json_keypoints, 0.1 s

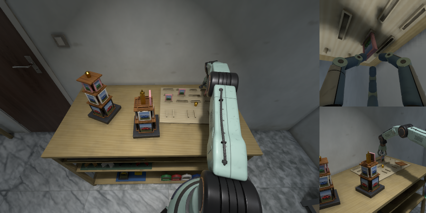R 493 -619 100, 11 -44 -89, 82 -47 33, 31, tips 0 -24 147, 21 12 147, -20 12 146. Base. Head -34 47. Camera 35 165 764, 56 -38 -74, -56 -83 0
{"arm": {"points": [479.5, -567.1, 207.2, 472.0, -607.5, 91.6, 514.2, -631.5, 108.7], "thumb": [0.0, -24.0, 146.6], "index": [20.7, 11.9, 146.6], "middle": [-20.3, 11.6, 146.3]}, "base": [0.0, 0.0, 0.000], "head": [-0.593, 0.826]}

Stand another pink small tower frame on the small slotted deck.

{"arm": {"points": [480.4, -565.9, 205.2, 473.6, -607.0, 89.8, 515.4, -630.6, 107.0], "thumb": [0.0, -23.6, 146.6], "index": [20.6, 11.6, 146.6], "middle": [-20.3, 11.7, 146.2]}, "base": [-0.1, -0.1, 0.000]}
